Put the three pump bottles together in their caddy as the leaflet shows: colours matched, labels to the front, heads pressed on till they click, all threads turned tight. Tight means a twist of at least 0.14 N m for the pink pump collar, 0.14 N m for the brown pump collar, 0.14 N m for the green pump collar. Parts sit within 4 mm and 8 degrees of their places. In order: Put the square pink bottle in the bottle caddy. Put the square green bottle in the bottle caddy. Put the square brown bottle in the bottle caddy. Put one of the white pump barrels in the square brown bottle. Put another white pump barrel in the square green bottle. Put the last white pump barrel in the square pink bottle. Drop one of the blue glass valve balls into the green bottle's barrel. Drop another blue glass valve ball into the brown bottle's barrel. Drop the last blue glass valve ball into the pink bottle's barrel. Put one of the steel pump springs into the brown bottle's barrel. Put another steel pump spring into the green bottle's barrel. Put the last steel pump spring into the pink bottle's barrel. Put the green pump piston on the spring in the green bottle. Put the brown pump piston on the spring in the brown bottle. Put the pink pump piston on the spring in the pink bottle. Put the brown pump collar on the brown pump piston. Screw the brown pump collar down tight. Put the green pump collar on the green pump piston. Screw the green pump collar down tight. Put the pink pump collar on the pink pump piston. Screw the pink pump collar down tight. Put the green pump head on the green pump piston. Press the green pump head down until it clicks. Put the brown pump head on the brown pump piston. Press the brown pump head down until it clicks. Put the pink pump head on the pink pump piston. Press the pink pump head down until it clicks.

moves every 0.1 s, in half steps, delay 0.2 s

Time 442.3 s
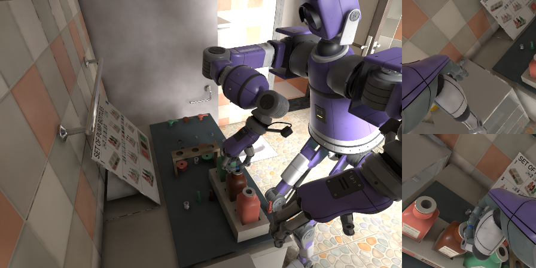C535 R524628385500600500404500472000t518536606i519557608m507545563r490543556e512570458 L545592311500600500600500494096t515512623i521394624m504394625r487393622e635571323

Rm500499503r500499502
Rt500501499i500499499m500500501r500500501
Rt501500500i500499500m500501498r500500499
Rt500499500i500501500
Rt500498500
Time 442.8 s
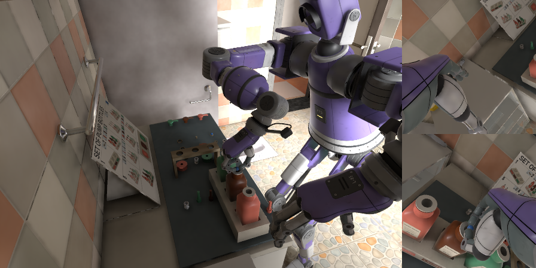C535 R524629385500600500404500472001t518535606i518558608m507544565r490542558e512570458 L545592311500600500600500494096t515512623i521394624m504394625r487393622e635571323

Rt500498500i500502500r500500499
Rt500497500i500503499
R501486503500498500500t500496501i499505500m500499504r500499503
R499462506500496500500t499497500m500498507r500499505
R495450529500480500500m500498508r500499505
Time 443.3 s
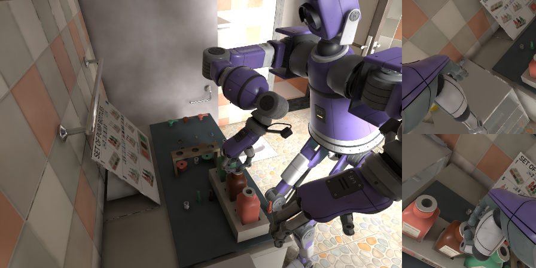C535 R524629385500600500404500471005t518533606i518560608m507545563r490542556e512570458 L545592311500600500600500494096t515512623i521394624m504394625r487393622e635571323

R488458569500452500500i500501500m499500506r500499505e471468610
R481482605500428500500m499500504r500499505e469482669
R479510624501414498500e483508708
R482528623501414498500m500500502e510526705
R484532615501418498500e535518687
